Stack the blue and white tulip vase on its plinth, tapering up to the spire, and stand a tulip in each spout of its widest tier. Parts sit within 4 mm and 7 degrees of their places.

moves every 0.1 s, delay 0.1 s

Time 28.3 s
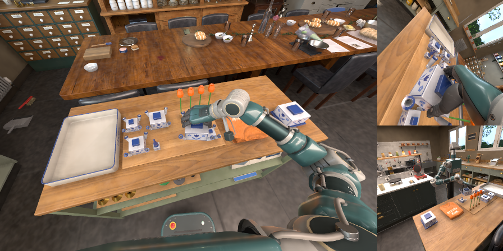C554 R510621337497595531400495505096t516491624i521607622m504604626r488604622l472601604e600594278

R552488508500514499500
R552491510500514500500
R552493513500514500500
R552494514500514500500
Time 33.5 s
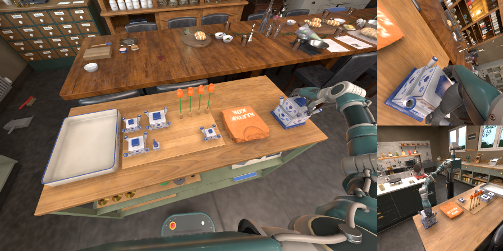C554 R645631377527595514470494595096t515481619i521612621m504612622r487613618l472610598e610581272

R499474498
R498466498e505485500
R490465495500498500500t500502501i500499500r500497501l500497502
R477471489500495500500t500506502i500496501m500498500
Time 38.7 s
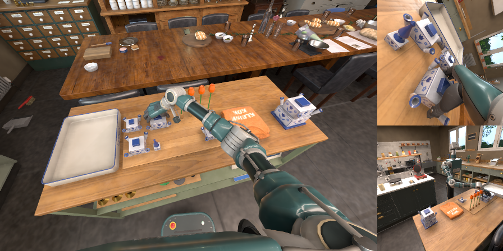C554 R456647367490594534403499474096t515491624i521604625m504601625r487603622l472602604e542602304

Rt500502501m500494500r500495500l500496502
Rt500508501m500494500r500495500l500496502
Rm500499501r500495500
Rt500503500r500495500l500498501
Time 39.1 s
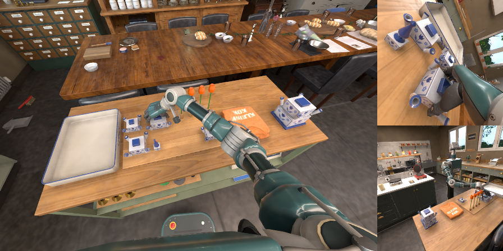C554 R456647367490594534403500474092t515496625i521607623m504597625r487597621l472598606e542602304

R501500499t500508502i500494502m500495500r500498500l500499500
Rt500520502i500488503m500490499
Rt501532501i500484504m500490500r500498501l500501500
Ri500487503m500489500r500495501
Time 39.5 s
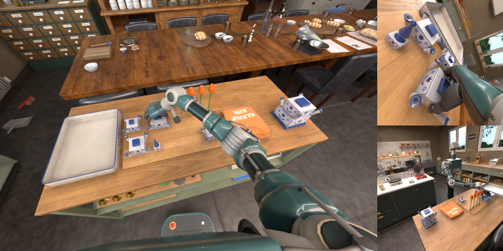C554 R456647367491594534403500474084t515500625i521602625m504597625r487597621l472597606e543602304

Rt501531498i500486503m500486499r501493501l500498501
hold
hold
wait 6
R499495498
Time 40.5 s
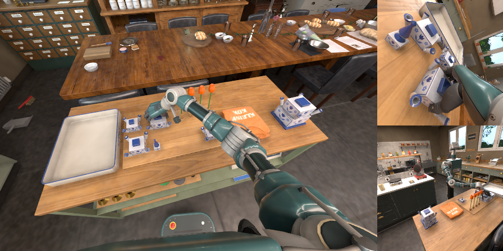C554 R456647367490594534403499474083t515501625i521602625m504596625r487596622l472595607e543602304

R499487498e503492505
R503475495501501499500e510491506
R510466490501502500500
R520465480500503500500
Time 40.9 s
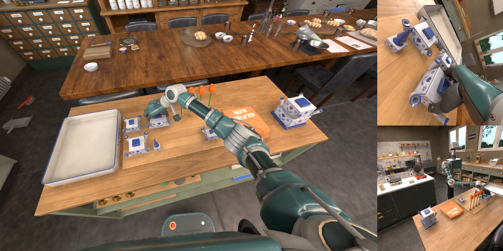C554 R458639365492594534403500475083t516501625i521601625m504596625r488596622l472595607e548600305

R531471471500505500500
R539478468500506500500
R543482469499506500500
R545482475499507500500t499530499i500488503m501487500
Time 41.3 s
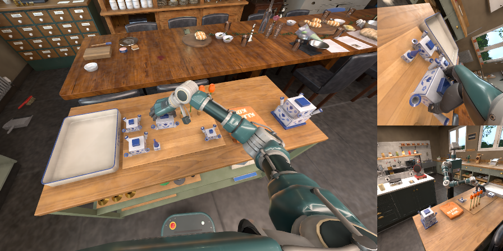C554 R473629354494593535401500483083t516501625i521601625m504596625r488596622l472595607e566601300

R548483482500508499500
R550484489500509500500
R552486495499509500500
R553487501499510500500
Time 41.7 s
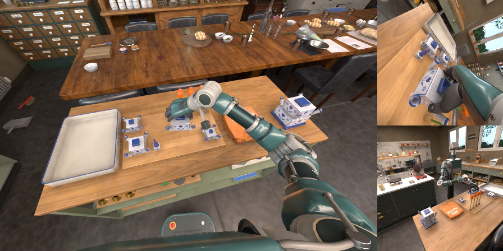C554 R494623349498594535400500495084t516500625i521603625m504596626r488596622l472595607e584599291

R554488505500511499500
R553489506500511499500
R553490506500512500500
R552490507500513500500
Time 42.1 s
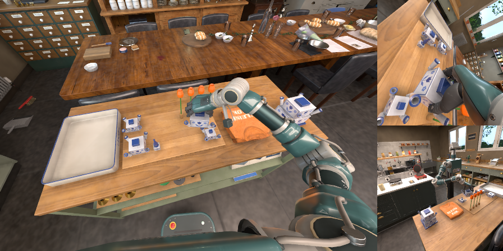C554 R517619352504594535401500511084t516500625i521603625m504596626r488596622l472595607e598593282

R553491508500513500500
R553490509500513500500
R553491509500514500500
R552491509500514499500t498531499r500495500
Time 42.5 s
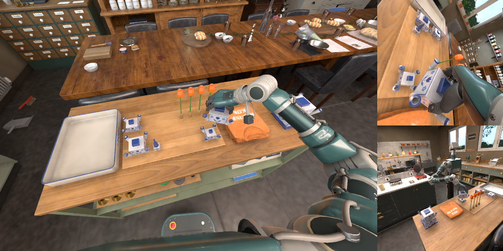C554 R537616355509594534404499527084t516500625i521603625m504596626r488596622l472595607e606588275

R552491509500514499500
R553491510500515499500
R553492510500515500500
R552491510501515500500
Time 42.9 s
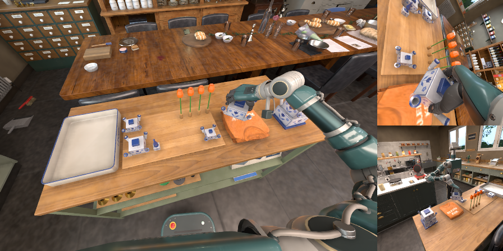C554 R562613360517594530413500549084t515500625i521602625m504596626r488596622l472595607e614579265

R552491510501514500500
R552491510500514499500
R553491510500515499500
R552491510500515500500
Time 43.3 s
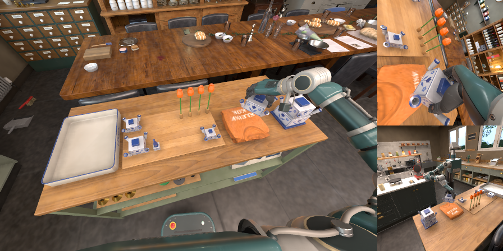C554 R584611365523594526425500566084t515500625i521602625m504596626r488596622l472595607e617574261

R553491509501514500500
R552491509501514499500
R553491509500515499500t500531499i499488503
R552491510500515500500
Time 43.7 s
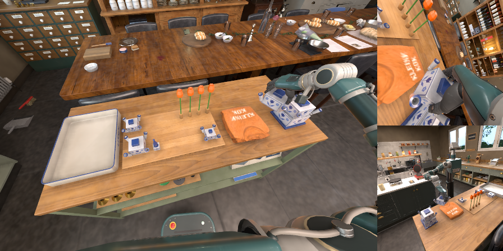C554 R607608370528594521440500580084t515500625i521603625m504596626r488596622l472595607e618571261

R552491510500514500500
R552491510500514499500
R552491510501515499500e493500518
R550493509501514499500e492499520
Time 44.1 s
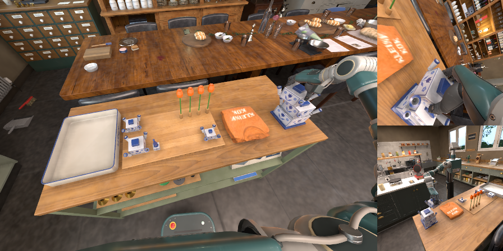C554 R627606374531594515456500590085t515500625i521604625m504595626r487596622l472595607e616572265

R547497508501513500500e490500523
R535504506500510500500e490500520
R517512503500505499500
R503512500
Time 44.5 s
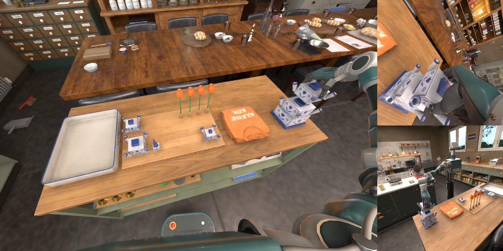C554 R645607377533594510471500596085t515500625i521604625m504595626r487596622l472595607e612572273

R498507498t501532499i499487503
hold
hold
hold
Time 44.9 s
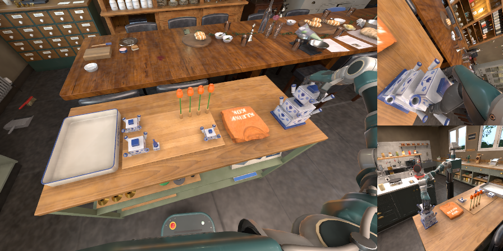C554 R645610377533594510471500596084t516500625i521602625m504596626r487596622l472595607e612573272

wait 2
R498497498
R497497498
R498497498500501500500
R498497498
hold
R498498498
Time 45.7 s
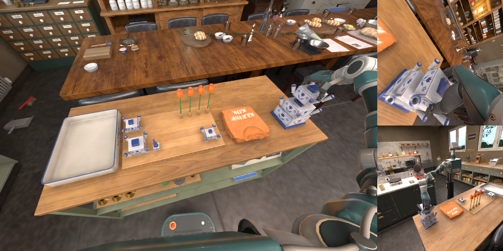C554 R645609377533594510472500596084t516500625i521602625m504596626r487596622l472595607e612572272

R499502498501499500500
R499506498
R499510498501499500500
R498510498501499500500
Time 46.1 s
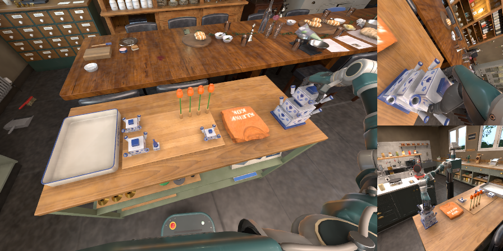C554 R645612377533594511471499596084t516500625i521602625m504596626r487596622l472595607e612574272

R498509498
R498508499t500524500i500492502m500490500
R498506498t500508501i500497501m500497500r500499500
R498503498t500499500i500501500m500501500r500501500l500501500
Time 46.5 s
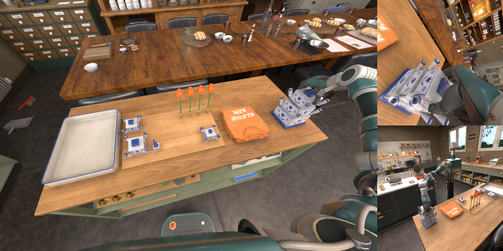C554 R645617377533594511470499595085t516499625i521603625m504596626r487596622l472595607e612575272

Rt500499500m500501500r500502500
R498499498t500499500i499500500m500502500r500502500l500502499
Rt500499500i499500500m500502500r500503500l500502499
R499500498t500494499i500504498m500507500r500507500l500505497
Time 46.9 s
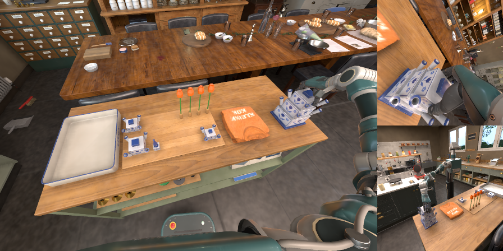C554 R645617377533594511470499595090t516497625i520606624m504598626r487599622l472597606e612575272

Rt500492498i501505497m500507499l500507496
Rt500493499i501505497r500505500l500506497
Ri501505497m500502500l500504498
R499498498i501505496l500501500
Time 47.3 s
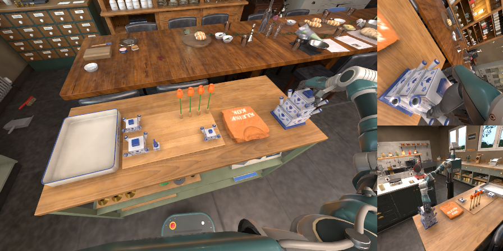C554 R645617378533594511470499595096t515488623i521608623m504605625r487606622l472605602e612575272

R499491498i501505496
R498482498i500500499
R498471498i500497503
R496464498501499500500t500501501i500499501m500499500r500498500
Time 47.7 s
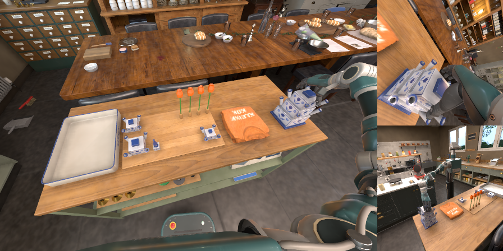C554 R645611377533594511470499595096t515488623i521611621m504605626r487606622l472604602e613573272

R484467495500497500500t500504501i500496502m500496500r500495500l500498501
R469477491500494500500t500505501i500494503
R456491488500491500500i500495503m500497500
R449500486500489500500i500496502
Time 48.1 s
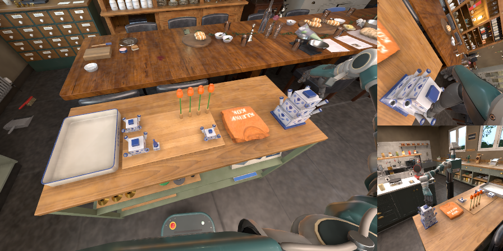C554 R634601375532594514463499593096t516492624i521606624m504602626r487601622l472602603e616571267

R445506486500488501500i500496501
R444507486500488501500t499501501i500499500l500498501
R444508486500488501500t500507502i500498501m500498500
R445508485500488501500t499500500m500500499l500501500
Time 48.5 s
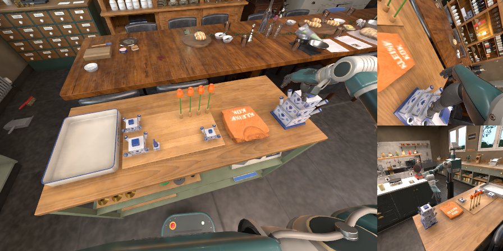C554 R612604370529594520448498585091t515495625i521602625m504601626r487601622l472601604e619570260

R445508485499489502500t500503501i500496501m500499500l500500501e503496493
R445507486499489501500t500506501i500494501m500498500e501499497
R445506487500488501500
R444507486500488501500t500494498i500503499m500501500
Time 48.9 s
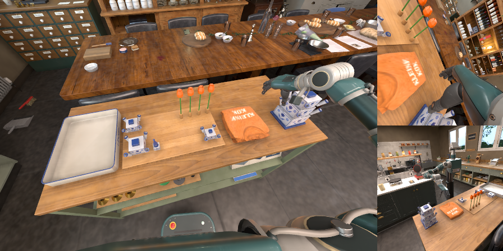C554 R589607364524594524435498576080t515502626i521596627m504599625r487601622l472599605e619569258

R445508486500488501500t500491498
R445508486500488501500
R445507486500488501500
R445507485500489501500
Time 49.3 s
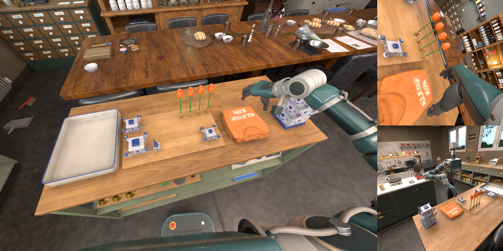C554 R567611359519594528423497563092t515493624i521600625m504600625r487601622l472599605e617574261

R445507486500489501500
R445507486499488501500
R445507486500488501500
R445508486500488501500
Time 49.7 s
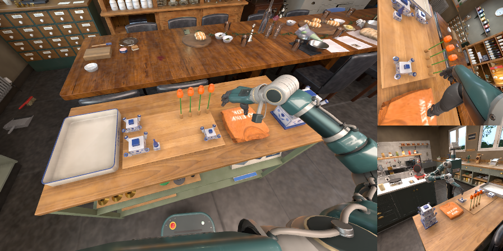C554 R544614353513595530413496550092t515493624i521600625m504600625r487601622l472599605e612583268

R445507486500489501500
R445507486500489501500
R445507485500488501500
R446508486500488500500
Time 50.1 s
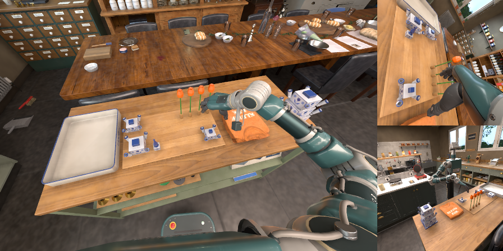C554 R524616348508595532407495537092t515493624i521600625m504600625r487601622l472599605e605589274

R446508486500488500500
R445507486500488501500
R445507486500489501500
R445507486500489501500
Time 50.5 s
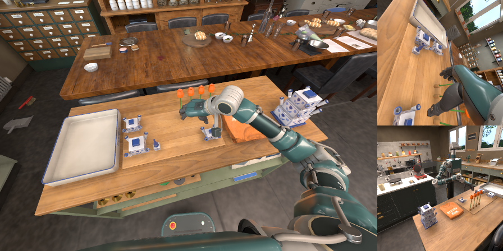C554 R499620342501595532402495519092t515493624i521600625m504600625r487601622l472599605e590599286

R445507486500488501500
R446507486500488501500
R446507486500489501500
R446507486500489501500
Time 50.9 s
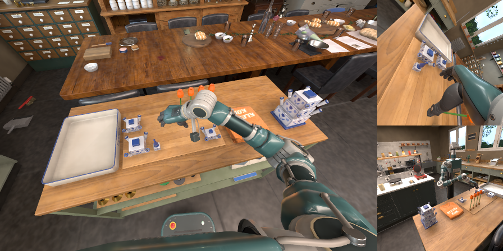C554 R477623337495595531400494502092t515493624i521600625m504600625r487601622l472599605e575604293

R445507486500488501500
R445508486500488501500
R446508486500488501500
R446507487501489501500
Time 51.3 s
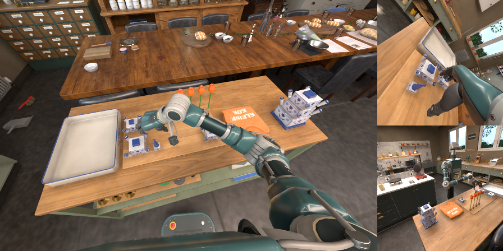C554 R454626331488595530401493485092t515493624i521600625m504600625r487601622l472599605e557606299

R449510487501489501500
R455513488500490501500
R471517492500494501500
R487518496
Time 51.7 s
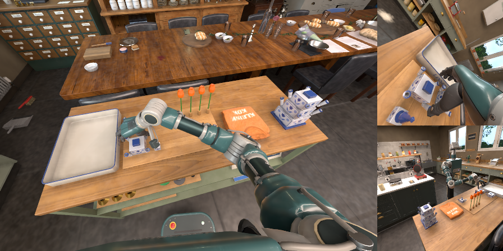C554 R437631327484595528404492472092t515493624i521600625m504600625r487601622l472599605e543607301

R498513498
hold
R500501499
hold
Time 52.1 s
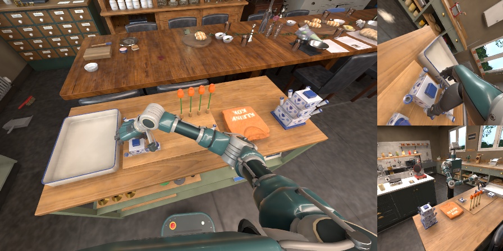C554 R436635327483594528404491472092t515493624i521600625m504600625r487601622l472599605e543608299

hold
hold
R500500499
R501500499
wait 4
Rt500499500i500502500m500501500r500494500l500501500
Rt500497499i501504499m501503500r500469496l502484504
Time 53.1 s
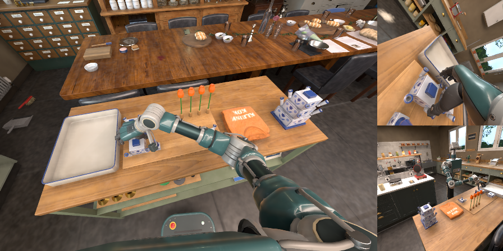C554 R436635327483594528404491472093t515493624i521601625m504600625r487601622l472599605e543608299

Rt500496499i502504499m502505500r501447475l505454497
R499500499t500496499m502505500r503451452l507442471
Rr505475452l505463454
Rr502494476l504489461
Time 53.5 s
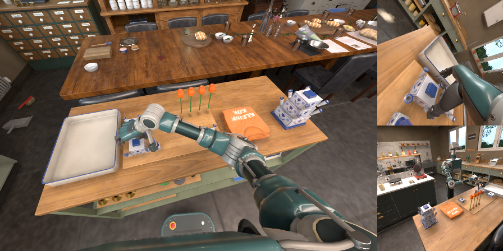C554 R436635327483594528404491472096t515489623i523604625m506605625r489546594l475550599e543608299

Rr500499495l500502485
Rr500500497l501500495
R499503499t500504501i501495501m500495500l500500498
R499510499
